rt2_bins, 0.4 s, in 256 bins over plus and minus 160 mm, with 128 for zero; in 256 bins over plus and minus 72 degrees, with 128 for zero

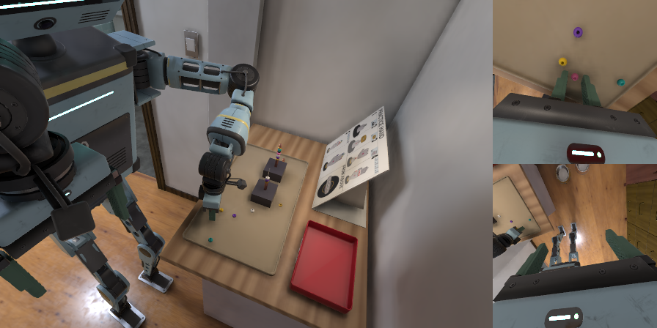R 416 -221 402, 0 0 -100, 0 -100 0, 110. L 378 145 25, 0 -1 -100, 40 -92 1, 26. Base. Camera 655 -287 710, -29 69 -66, 88 46 9

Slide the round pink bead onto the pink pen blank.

0 128 128 128 128 128 128 0 128 128 124 128 128 128 194 128 128 128
